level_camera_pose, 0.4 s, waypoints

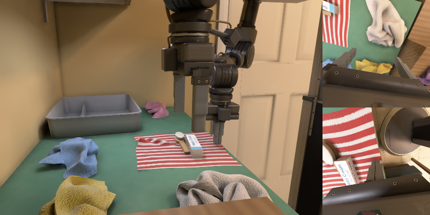R 183 282 716, -2 100 0, 98 2 18, 0. L 47 110 402, 0 100 0, 17 0 -99, 110. Base. Camera 301, 0 24 97, 100 0 0
R546570429498600500598502518000 L512527351500600500517500401110 B500500500

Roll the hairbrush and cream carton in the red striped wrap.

R547569429475597496595525518023
